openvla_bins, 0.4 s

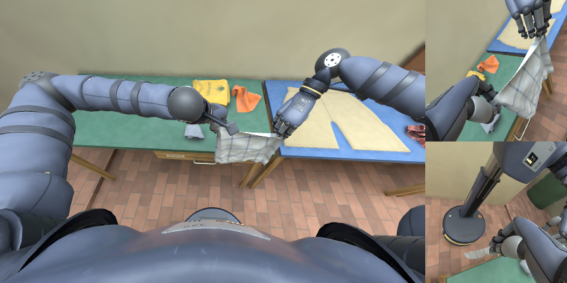R 250 -26 491, 0 53 85, -69 62 -38, 0, tips 13 45 125, 22 52 126, 3 50 126, -12 47 122, -28 49 109. L 16 -39 500, 0 53 85, -55 71 -44, 0, tips 14 -45 122, 21 -57 125, 4 -55 124, -13 -52 122, -28 -54 109. Base. Head 3 58. Camera 1446, 0 -53 -85

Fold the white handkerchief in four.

128 138 145 128 128 128 0 128 128 128 128 128 128 128 128 128 128 128 128 128 128 128 128 138 144 128 128 128 0 128 128 128 128 128 128 128 128 128 128 128 128 128 128 128 128 128 128 128 128
